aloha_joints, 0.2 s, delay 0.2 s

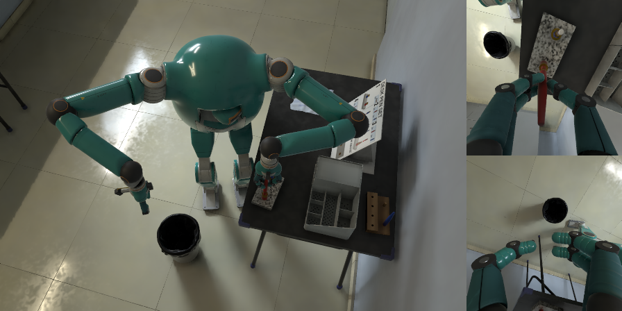R joints 113 92 -97 123 95 -72 -134, 425 -303 846, 0 0 -100, -99 -13 0, 21, tips 0 -20 129, 12 19 130, -12 18 130. L joints 98 67 -64 127 -89 91 161, 407 148 874, 3 -1 -100, 20 98 -1, 4, tips 0 12 146, 12 -8 146, -12 -11 148. Torso joints 396. Base. Camera 1070 -5 2178, -52 3 -85, 9 100 -2
[1.705, 1.170, -1.110, 2.219, -1.560, 1.583, 2.805, 0.03, 0.000, 0.012, 0.146, 0.012, -0.008, 0.146, -0.012, -0.011, 0.148, 1.979, 1.605, -1.684, 2.145, 1.661, -1.250, -2.334, 0.17, 0.000, -0.020, 0.129, 0.012, 0.019, 0.130, -0.012, 0.018, 0.130, 0.396, 0.000, 0.000, 0.000]

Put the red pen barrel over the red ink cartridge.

[1.695, 1.168, -1.116, 2.229, -1.586, 1.574, 2.812, 0.00, 0.000, 0.007, 0.144, 0.012, -0.005, 0.145, -0.012, -0.005, 0.145, 1.979, 1.604, -1.684, 2.145, 1.661, -1.250, -2.334, 0.17, 0.000, -0.020, 0.129, 0.012, 0.019, 0.130, -0.012, 0.018, 0.130, 0.396, 0.000, 0.000, 0.000]
